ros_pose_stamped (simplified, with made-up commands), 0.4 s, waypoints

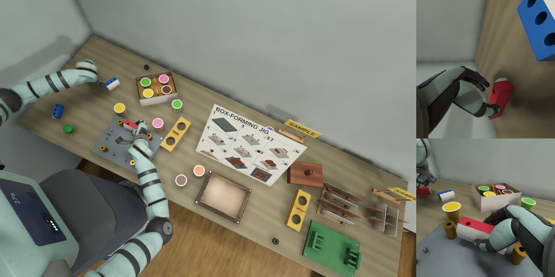R 414 176 61, -24 59 -77, 93 37 -1, 24, tips 12 21 104, 17 58 105, 4 59 105. L 406 573 41, -41 43 -80, -73 -68 1, 41, tips 12 -12 105, 18 -66 105, 3 -66 105. Base. Camera 376 -224 964, 28 16 -95, 75 -65 11
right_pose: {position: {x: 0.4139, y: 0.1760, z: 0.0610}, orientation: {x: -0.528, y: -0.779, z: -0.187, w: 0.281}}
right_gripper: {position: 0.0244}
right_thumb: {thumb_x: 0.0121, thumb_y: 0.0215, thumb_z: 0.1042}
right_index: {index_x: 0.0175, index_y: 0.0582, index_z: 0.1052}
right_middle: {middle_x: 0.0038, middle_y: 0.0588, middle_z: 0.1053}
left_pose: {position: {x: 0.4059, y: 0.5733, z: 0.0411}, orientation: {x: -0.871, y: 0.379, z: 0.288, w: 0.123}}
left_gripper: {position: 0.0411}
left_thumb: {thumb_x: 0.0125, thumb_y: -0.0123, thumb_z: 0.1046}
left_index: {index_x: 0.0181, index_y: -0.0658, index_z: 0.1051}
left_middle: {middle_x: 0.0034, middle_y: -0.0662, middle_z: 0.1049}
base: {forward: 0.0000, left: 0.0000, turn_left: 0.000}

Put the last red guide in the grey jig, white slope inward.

right_pose: {position: {x: 0.4136, y: 0.1764, z: 0.0535}, orientation: {x: -0.528, y: -0.779, z: -0.187, w: 0.281}}
right_gripper: {position: 0.0095}
right_thumb: {thumb_x: 0.0142, thumb_y: 0.0406, thumb_z: 0.0981}
right_index: {index_x: 0.0170, index_y: 0.0457, index_z: 0.1018}
right_middle: {middle_x: 0.0040, middle_y: 0.0508, middle_z: 0.1025}
left_pose: {position: {x: 0.4019, y: 0.5776, z: 0.0328}, orientation: {x: -0.871, y: 0.379, z: 0.288, w: 0.122}}
left_gripper: {position: 0.0415}
left_thumb: {thumb_x: 0.0126, thumb_y: -0.0121, thumb_z: 0.1046}
left_index: {index_x: 0.0181, index_y: -0.0655, index_z: 0.1051}
left_middle: {middle_x: 0.0035, middle_y: -0.0663, middle_z: 0.1049}
base: {forward: 0.0000, left: -0.0002, turn_left: 0.000}
